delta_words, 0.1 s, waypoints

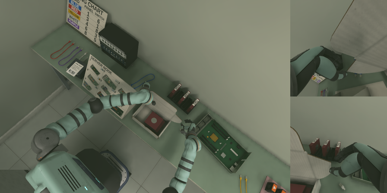R 368 1087 285, -38 77 51, 80 0 60, 24, tips 13 21 105, 18 58 105, 3 58 105. L 99 1061 505, -21 96 21, -31 14 -94, 24, tips 13 -21 104, 18 -58 105, 4 -58 105. Base. Camera 2149, 10 92 39, 99 -10 0

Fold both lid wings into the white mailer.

R left 5 down 10 away 10 close 1t500500500i500500500m500500500 L down 20 tipaway 0 close 1t500500500i500500500m500500500 B500500500
